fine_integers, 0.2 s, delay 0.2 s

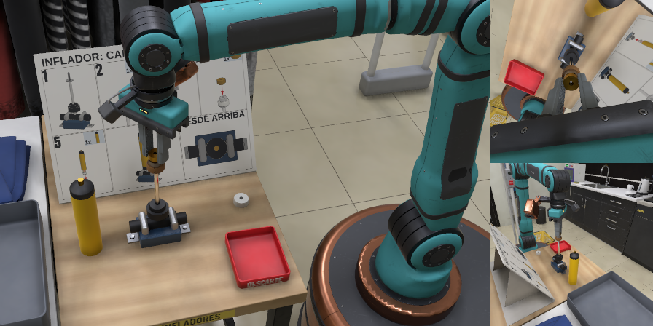R 668 136 998, 0 0 -100, 83 -56 0, 22. Camera 588 946 1742, -7 -73 -69, -100 3 6
66814,13553,99768,-27751,-14693,-44,2231

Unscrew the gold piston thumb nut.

66853,13573,99847,-17226,-26233,-5,31
